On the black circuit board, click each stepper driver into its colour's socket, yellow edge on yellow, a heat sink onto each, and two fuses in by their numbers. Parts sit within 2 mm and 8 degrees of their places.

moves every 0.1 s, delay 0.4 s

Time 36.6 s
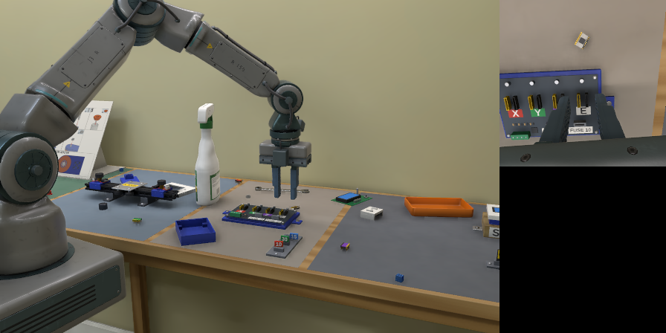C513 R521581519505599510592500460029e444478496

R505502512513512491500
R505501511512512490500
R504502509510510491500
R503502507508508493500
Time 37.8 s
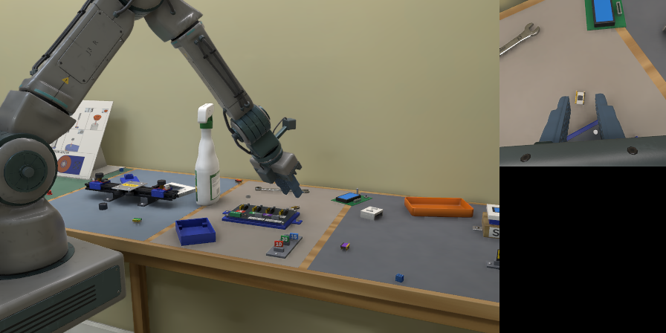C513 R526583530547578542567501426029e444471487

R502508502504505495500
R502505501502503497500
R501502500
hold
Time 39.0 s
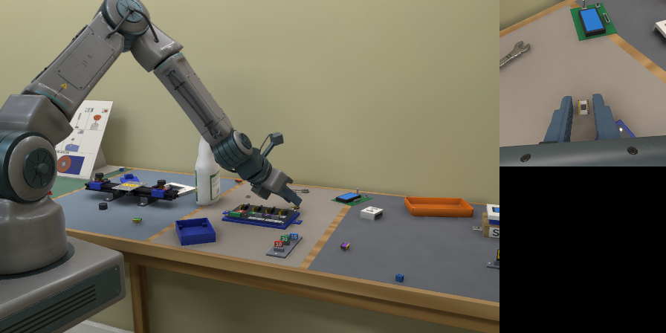C513 R528589533564564542555500417023e434484507

hold
hold
R500500500500500500477
hold
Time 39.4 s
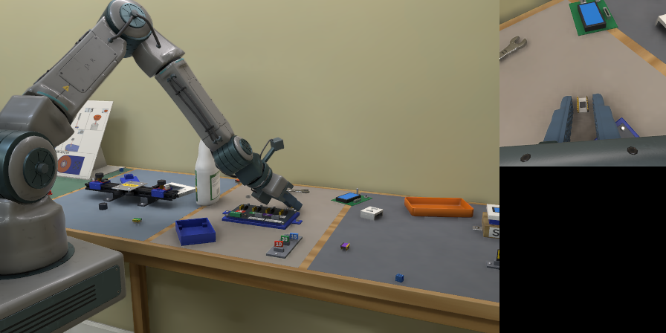C513 R528591533564564542555500417023e434487509

hold
hold
hold
hold
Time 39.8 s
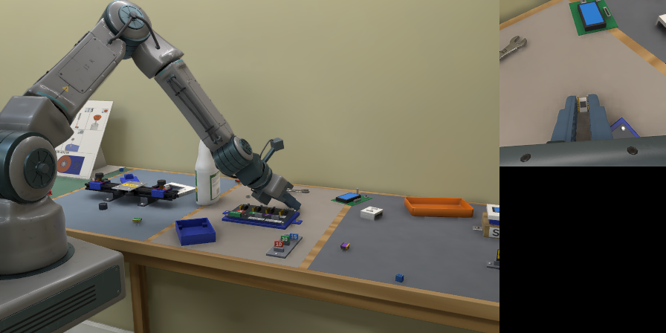C513 R528591533564564542555500417013e434487509

R500494500
R499486499
R497476494502498501500
R494471487505495503500
R491472478505491507500
R488477473504488511500
R487483472500487513500
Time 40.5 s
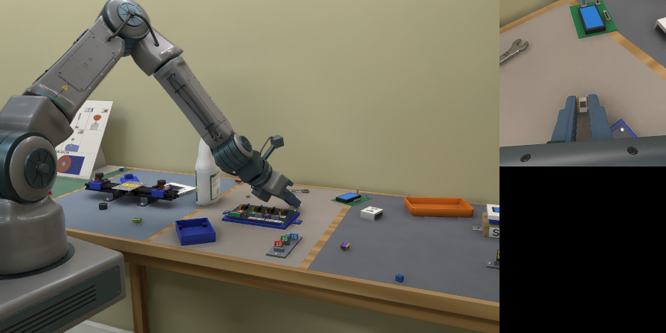C513 R528588533564564543555500417013e433482505

R486489473496488514500
R487494477492489514500
R489497479490489513500
R490499482488490512500
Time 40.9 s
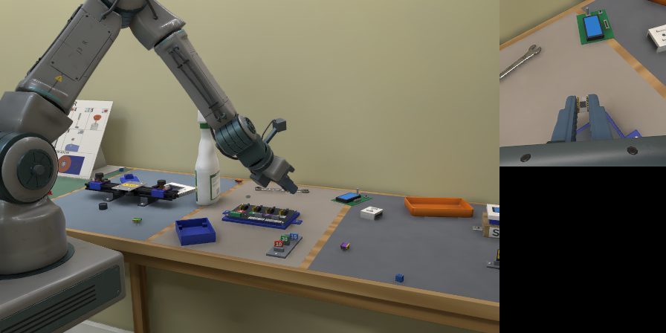C513 R524577523550568554565512425013e440467484

R490501483487491511500
R490502484486491511500
R491503485486491510500
R491503486485492510500
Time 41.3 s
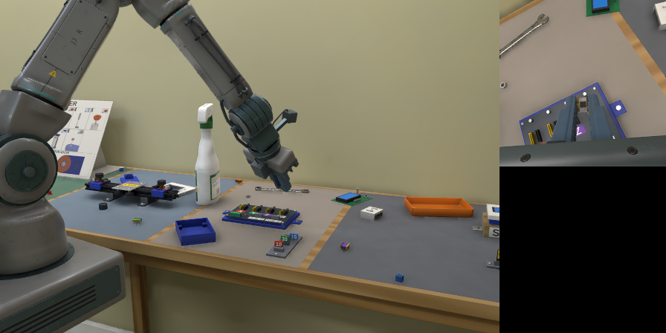C513 R519574514527581552574517435013e442464475

R491503487485493509500
R492504488484493509500
R493505489484493508500
R493505490484493508500
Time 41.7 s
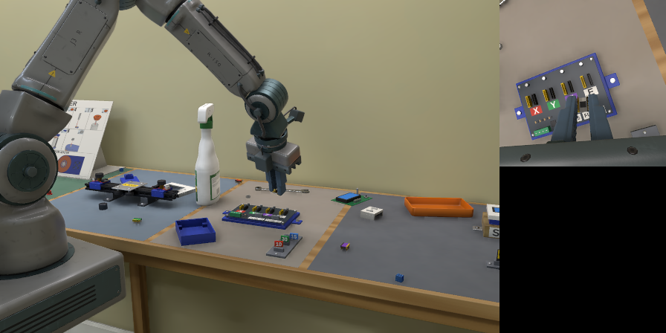C513 R515575507508593536579516441013e442466480

R492505491484493508500
R493506490484494507500
R493507491483494507500
R493507491483494507500
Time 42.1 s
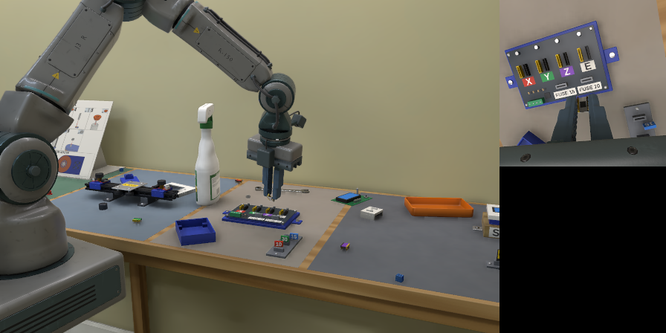C513 R511577502493599514583513446013e442471488

R493508492483495506500
R494508492483495506500
R494508492482495506500
R494510492482496505500
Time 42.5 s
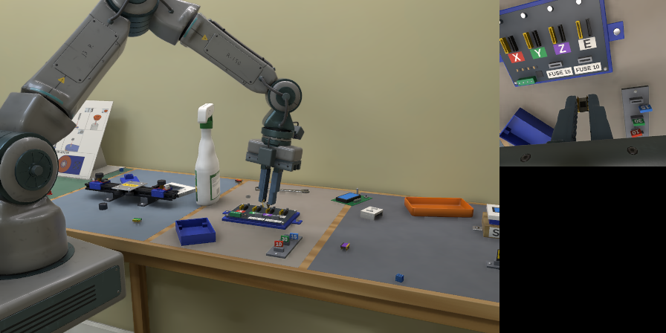C513 R508579498483598488587510451013e443479497

R494511493483496505500
R495511494485496504500
R497512494487497503500
R497513496490498502500
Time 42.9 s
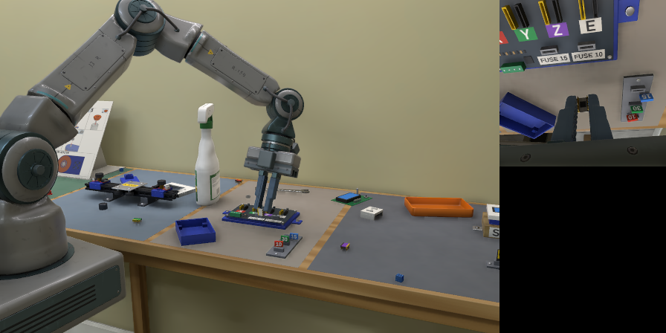C513 R506583495476590463589505455013e443489506

R498513498494499502500
R499508499
hold
hold
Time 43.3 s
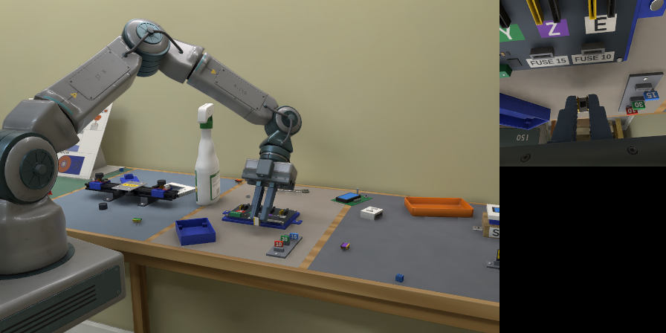C513 R504588492474578443591500459013e443499513

hold
R500502500
R500504500
R500504500
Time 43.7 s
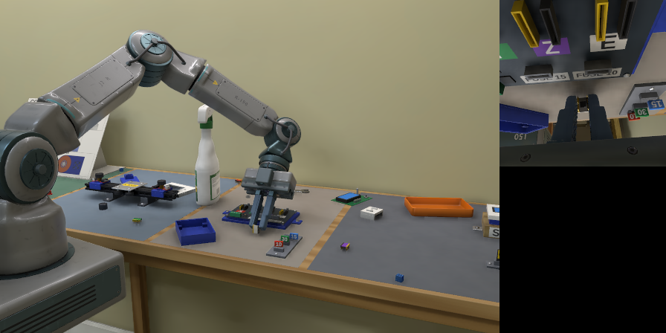C513 R503590492474576441591500460013e444501514

R500502500
R500502500
R500502500500500500500
hold
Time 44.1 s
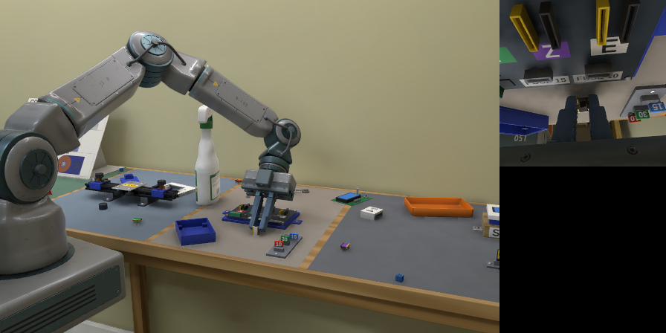C513 R503591492473576441591500460013e444502514

hold
R500501500
R500500500500500500512
hold
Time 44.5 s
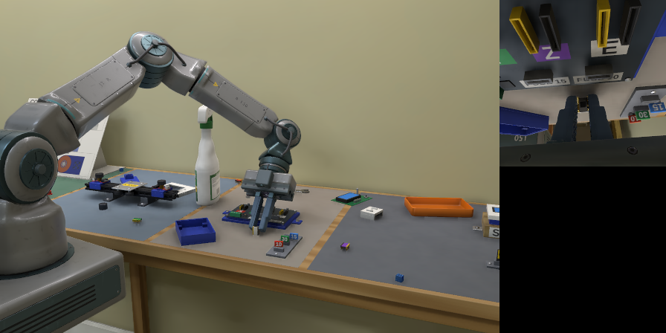C513 R503591492473576440591500459013e444502514

hold
hold
R500499500501500499500
R500498500503500498500
R500497500506500497500
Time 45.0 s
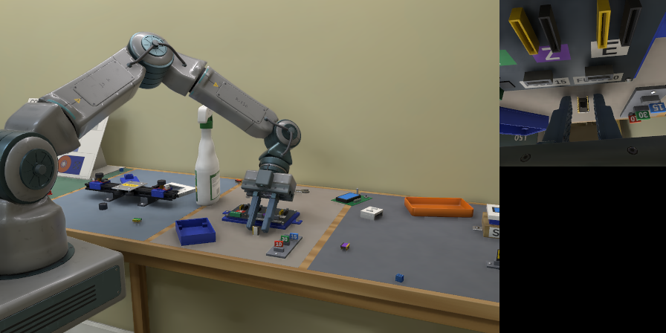C513 R503591492473575440591500459025e444502514

R500495499510500496500
R500495499514500494500
R499495499517500492500
R499497499517500492500
R499498499517500492500
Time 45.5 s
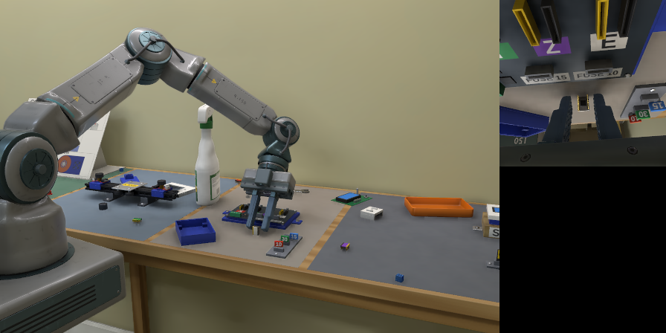C513 R503591492476580445591500459025e443497512

R500499499517500492500
R500499499517500493500
R500500499517500493500
R500500499517500493500
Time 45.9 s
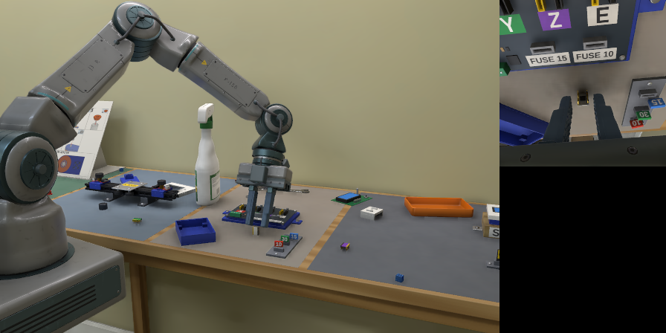C513 R503589491485593466591500460025e439483503

R499499499517500492500
R499500499517500492500
R499500499517500492500
R500499499517500493500
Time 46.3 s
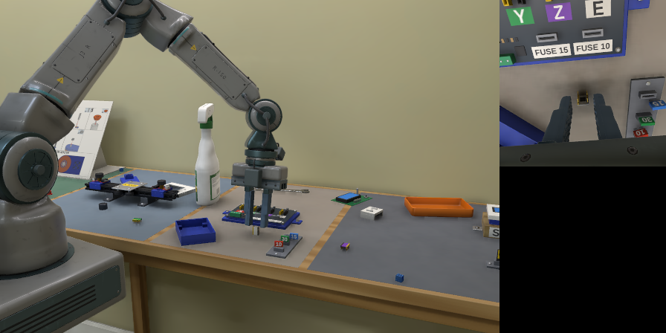C513 R503589491495599490591500459025e439472492

R500499499517500493500
R500500499518500492500e512490461
R499500499517500492500
R499499499517500493500
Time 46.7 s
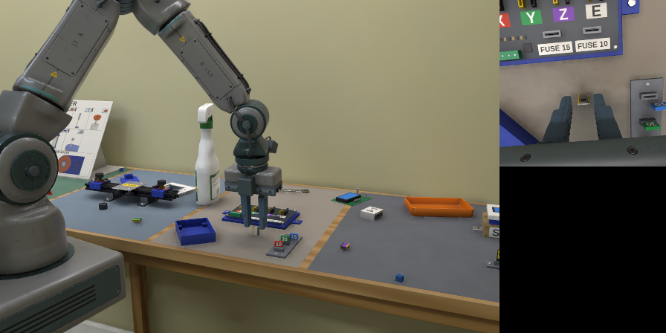C513 R503589491507599515591500460025e442464476

R499499499517500493500
R500500499518500492500
R501500500517500492500
R501500500514500493500
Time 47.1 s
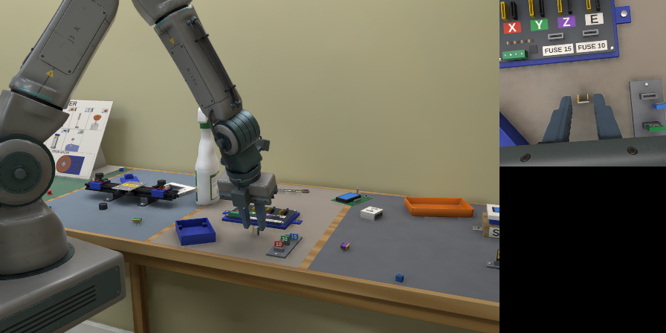C513 R502589490517590539591500459025e447461461

R501500499510500495500
hold
hold
hold
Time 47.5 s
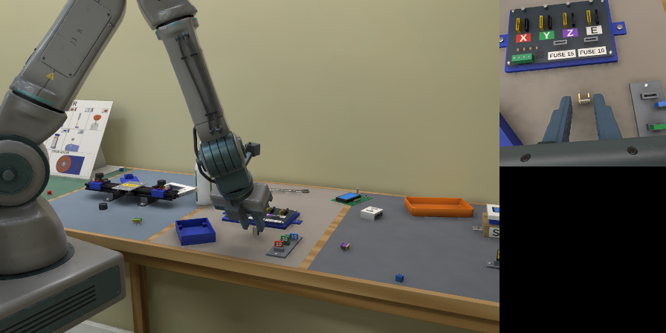C513 R502589490526576560591500459025e454464456

R500504502500500500495
R501507503
R501506502
R500503500
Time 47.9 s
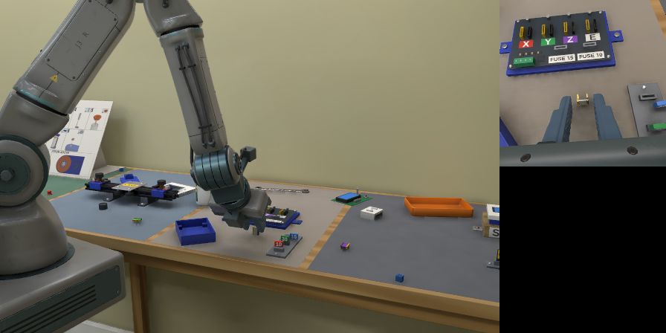C513 R502589489529571564591500459025e456465456

R500501500
R500501500
R500500500500500500481
R500500500
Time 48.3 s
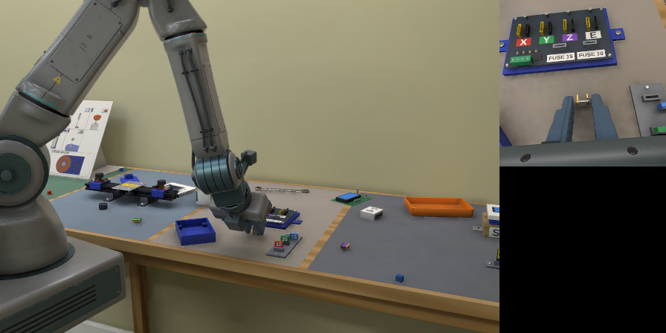C513 R503591490529571564591500459020e458466457

hold
hold
hold
hold
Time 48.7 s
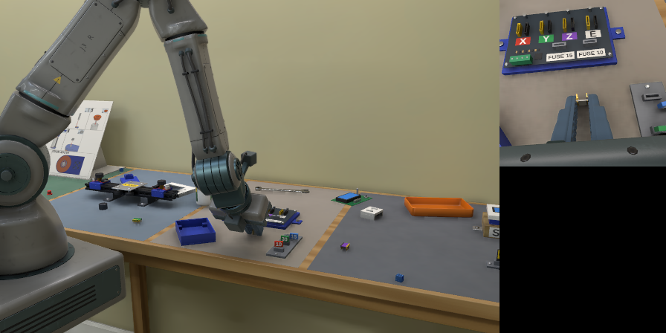C513 R503592490529571564591500459013e458466457

R501493500
R503487499
R511483499496500502500
R520483499492499504500
R527485501488499506500
R530488502484500507500
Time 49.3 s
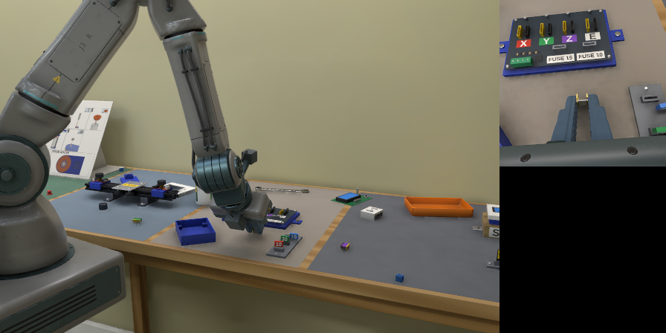C513 R503589490529571564591500459013e456465456

R532490507483500507500
R529492512483500507500
R522496520482501507500
R513498527482501507500
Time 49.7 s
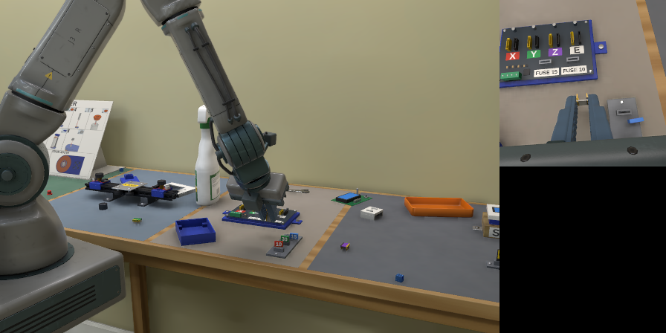C513 R514583490522583552592501460013e451462457

R503501531482500507500
R496504530482500508500
R492506528484501507500
R491507524487501505500
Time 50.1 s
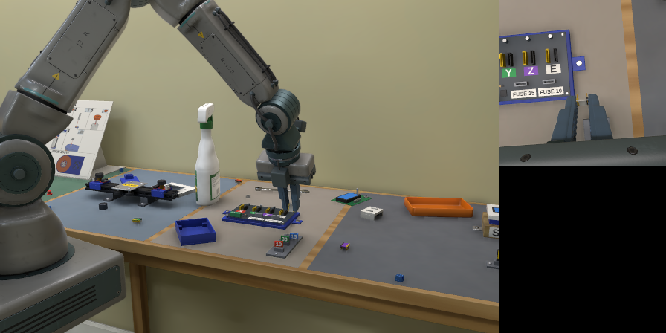C513 R523580499513595529592500460013e450467473

R492508517492500504500
R494509511496500502500
R497506505499500501500
hold
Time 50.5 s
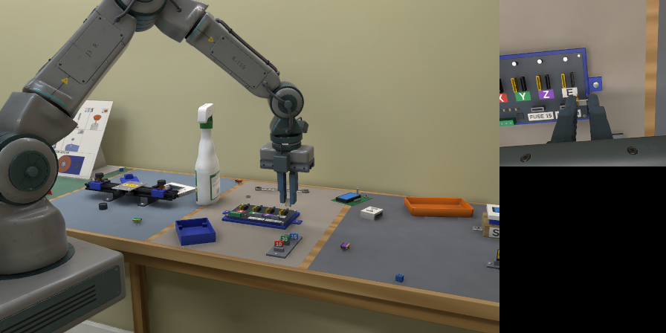C513 R521582510503600506591499460013e446476491

hold
hold
R500502500
R500504499
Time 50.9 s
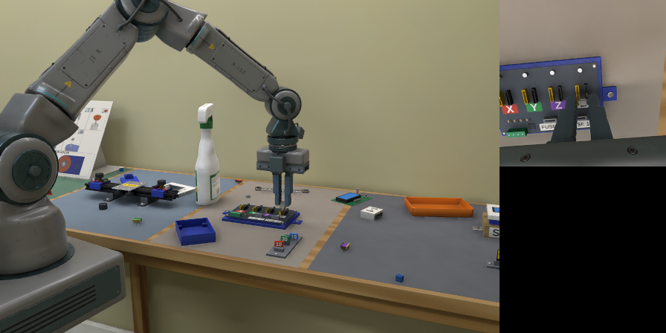C513 R519584514501600502592500460013e446478494

R500505499
R500504500
R499503500
R500502500
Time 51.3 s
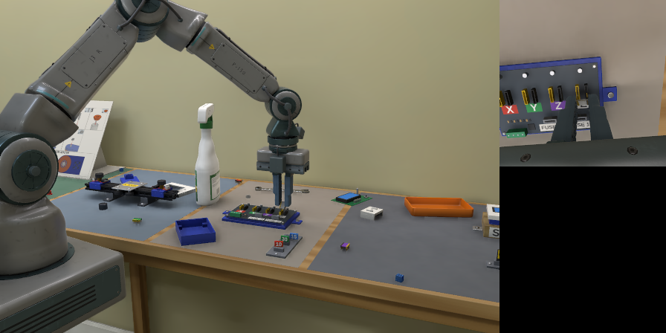C513 R519585513501600503592500460013e447479494

hold
hold
hold
R500500500500500500510
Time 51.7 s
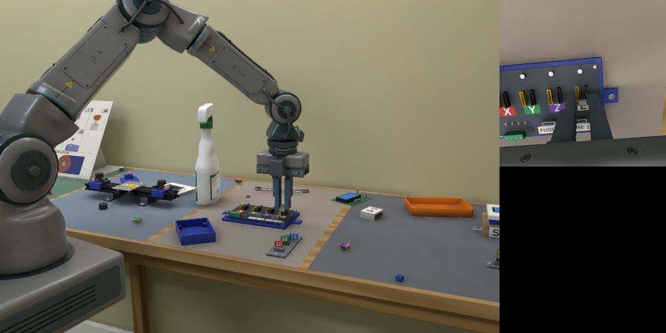C513 R519587513501600503592500460013e447479494

R500500500500500500507
hold
hold
R500498500499500500500
R499495499498500501500
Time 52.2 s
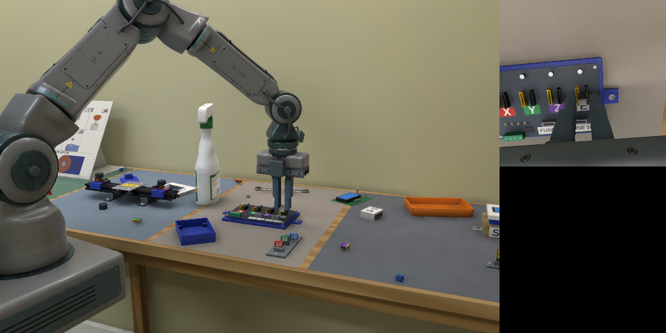C513 R519587513501600503592500460020e447479494

R499494498498500501500
R500495498
R500497499
hold
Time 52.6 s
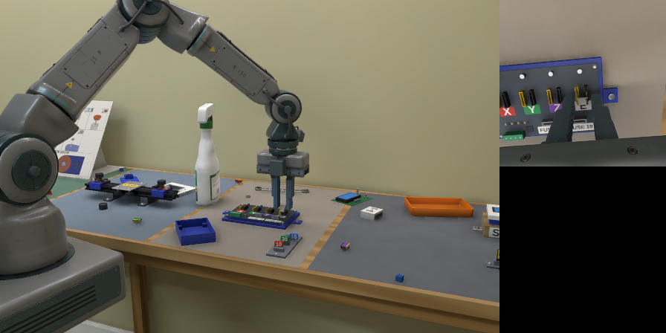C513 R519586513500600501592500460020e447479495

hold
R500500500499500500490
hold
R500500500500500500500
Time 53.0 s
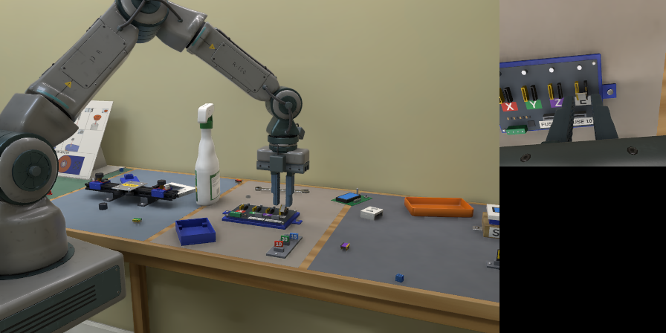C513 R519584513500600500592500460020e446479495

hold
R500500500
R500501502
R500503503
R501503504
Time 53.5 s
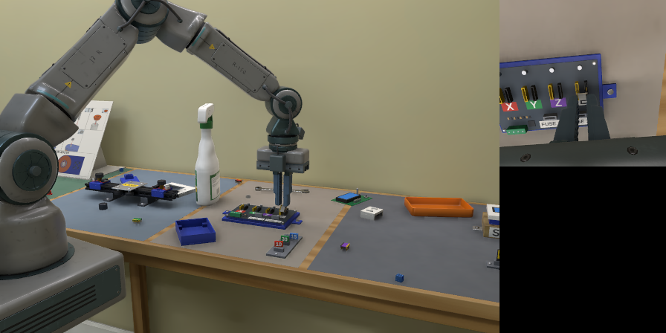C513 R519584513500600500592500460009e446479495

R502503504
R502503504
R502504503
hold
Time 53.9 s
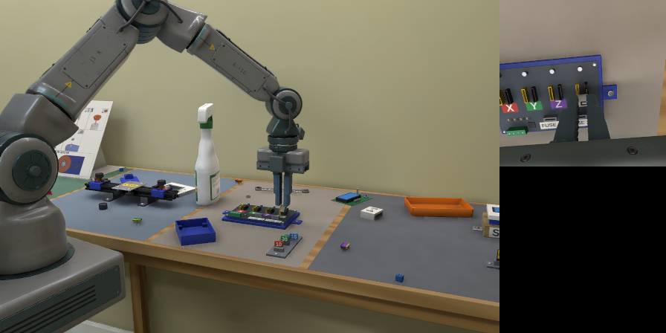C513 R519585514500600500592500460009e446480495

hold
R500501500
hold
hold
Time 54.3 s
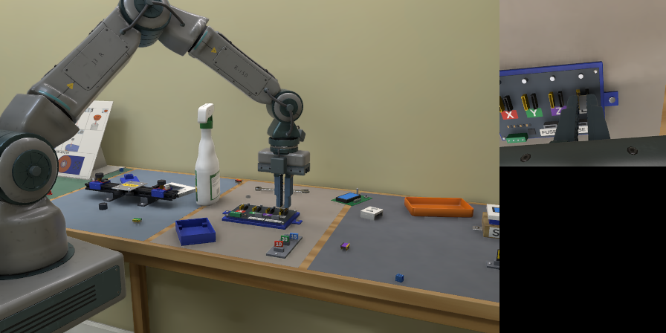C513 R519586515500600500592500460009e447481496

R500502500
R500503499
R500505499
R500508499
R500511499
R499514499
R500517499
R500519500
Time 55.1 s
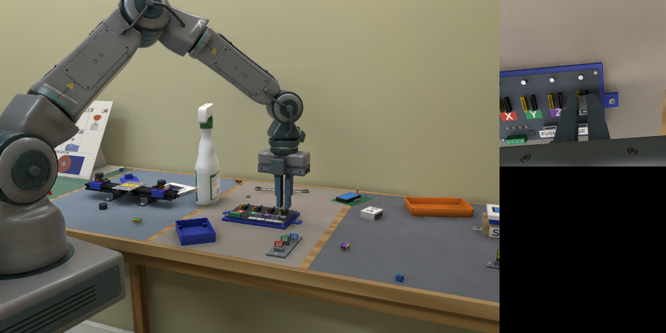C513 R519587515500600500592500460009e447481496

hold
hold
R500510499
R500504499
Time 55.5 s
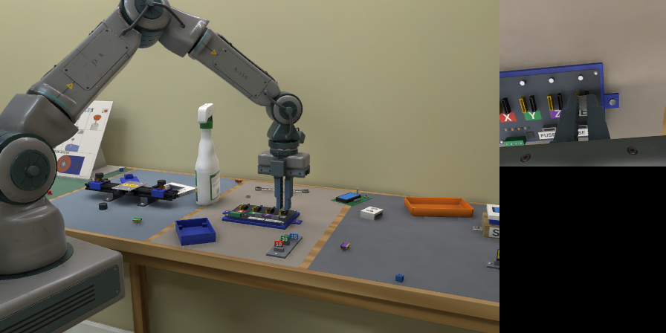C513 R519588515501600501592500460009e448482497

R500498499
R500493499
R500487499
R502485497
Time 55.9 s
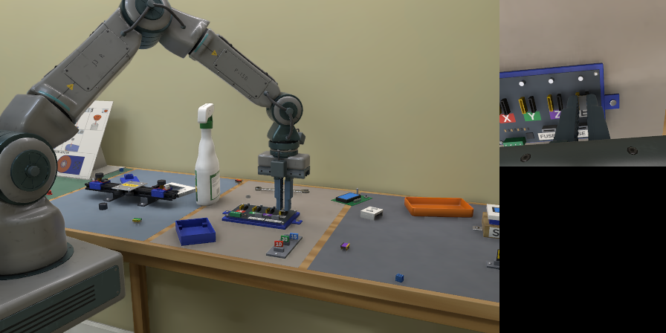C513 R519588515500600500592500460009e448482497

R508485488503500499500
R514486479506501497518
R517488473511502495500
R519491471514502494500
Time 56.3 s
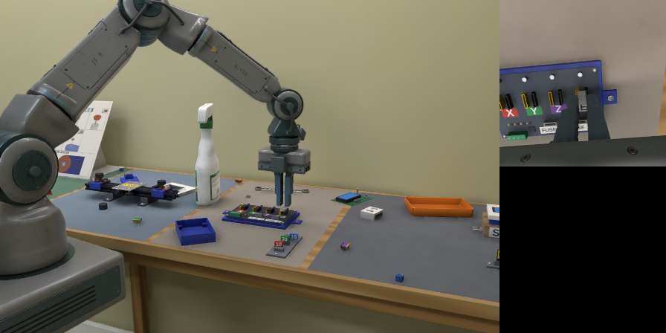C513 R520583514500600500592500460009e446480495

R520494469516502493500
R520496469516502492500
R519498470516502492500
R519499470515502492500
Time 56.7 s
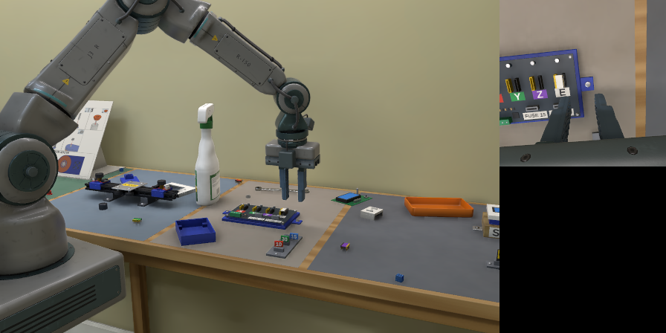C513 R527578504506599514591500458027e450473484

R520501469515502492500
R519503469516502492500
R519506469516502492500
R518507471515502492500
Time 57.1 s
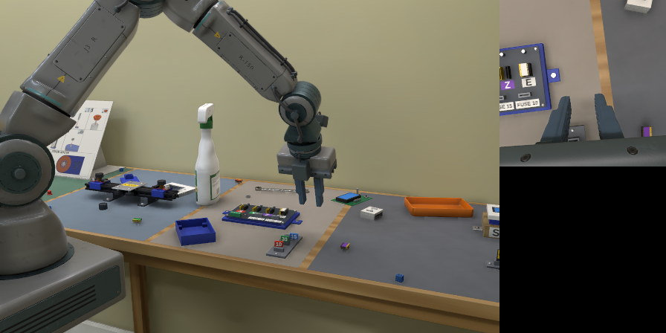C513 R535578491518592536589500455027e456468467

R516509474513502492500
R513512478511501494500
R509513486507501496500
R505512493503500498500
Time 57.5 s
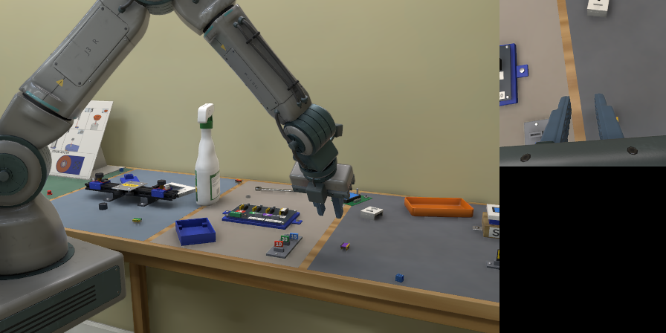C513 R543580478529578555588500452027e465471450

R502508498501500499500
R501503499
hold
hold
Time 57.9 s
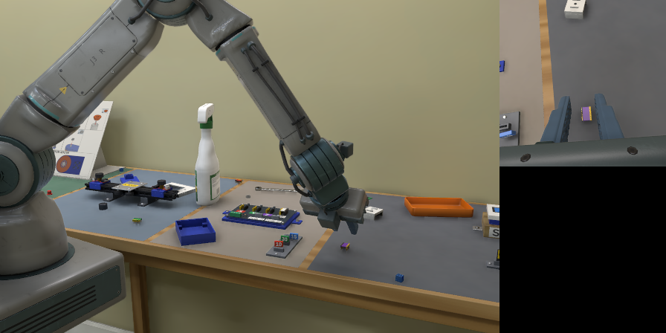C513 R547585472535570562587500451027e471476443

hold
R500504501
R500509501
R500511501
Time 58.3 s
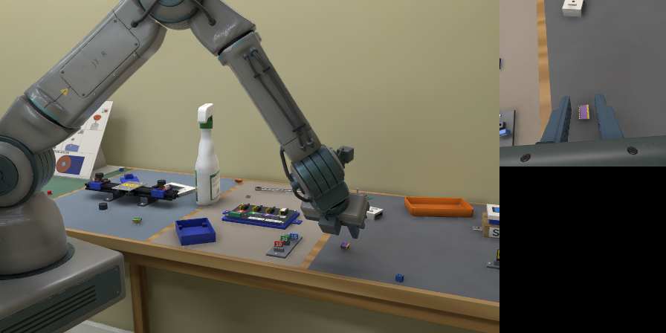C513 R548586471535570563587500451027e472476443

R501509500
R500507500
R500505500
hold
hold
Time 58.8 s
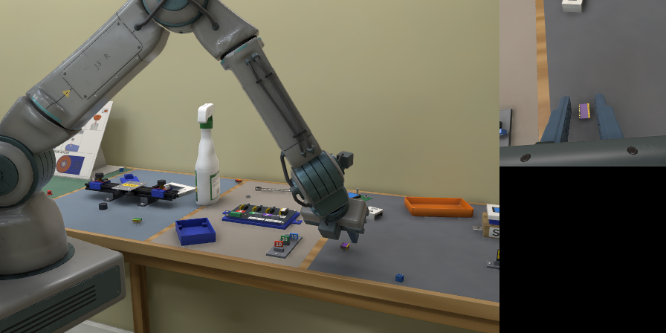C513 R548589472535570563587500451027e474479443

R500500500500500500473
hold
hold
hold
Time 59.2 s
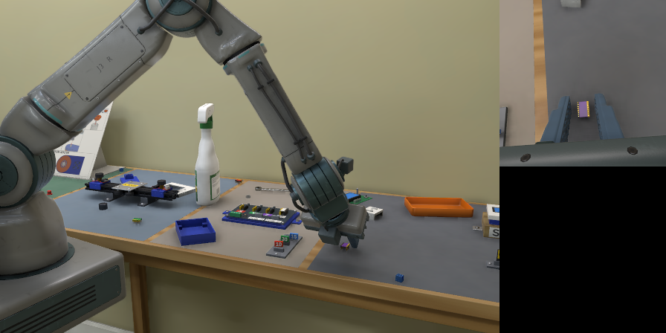C513 R548591472535570563587500451027e475479443

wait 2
R500493500
R499485502
R494478507497497501500
R489476513494494503500
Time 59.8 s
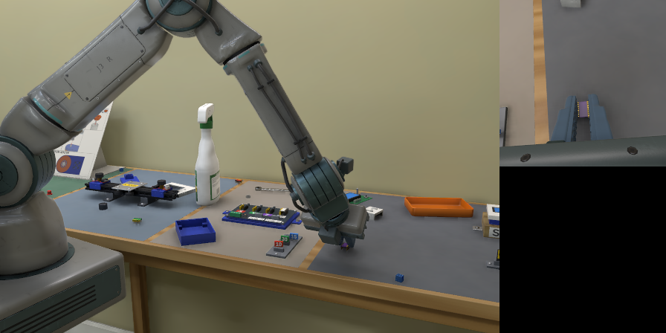C513 R548591472535570563587500451013e475479442

R485478518491491505500
R482483522489488505500
R481488524488486505500
R480491525487486505500
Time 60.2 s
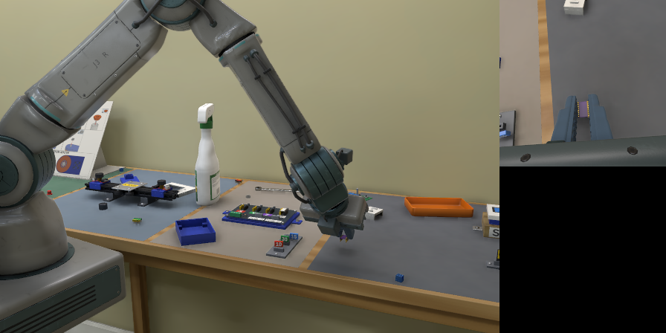C513 R546584473533572562589500453013e469474445

R479493526486486504500
R478495526486486503500
R478496526486486502500
R478498526486486502500
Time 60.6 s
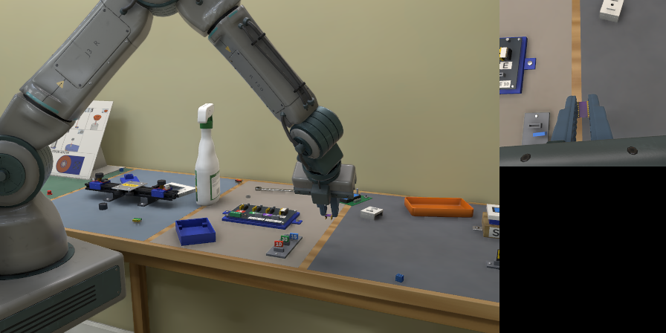C513 R538577483517583553595500470013e462469455

R478500526486486501500
R478502525486486501500
R477503525487487500500
R477505526487487499500
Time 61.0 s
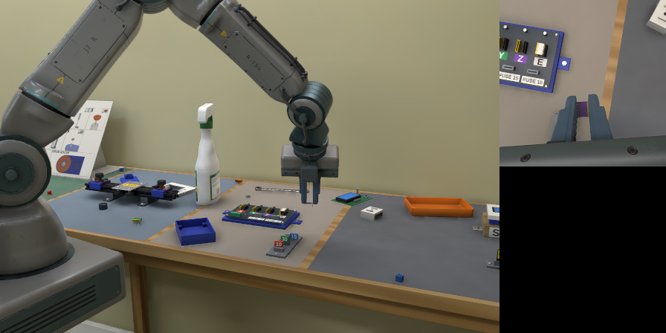C513 R529575494504593537600500490013e456468466

R478508525486486498500
R479511524487486498500
R483515519490490498500
R488517513494491498500
